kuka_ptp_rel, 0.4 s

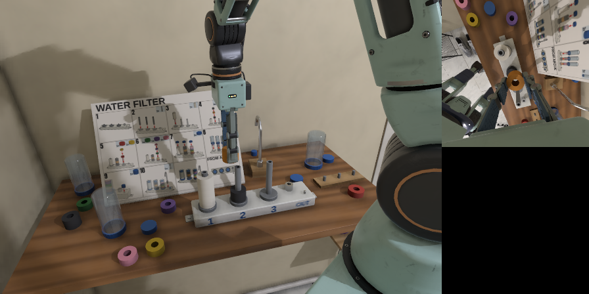R joints -14 17 -28 116 11 49 -78, 438 -75 1041, 0 0 -100, 85 -52 0, 39. Torso joints 414. Base. Camera 0 335 1367, 67 -58 -47, -68 -74 -5

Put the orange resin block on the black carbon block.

PTP_REL {A1 0.19, A2 -1.26, A3 -0.01, A4 3.59, A5 -0.42, A6 -2.46, A7 -0.39}
GRIP(33.3)
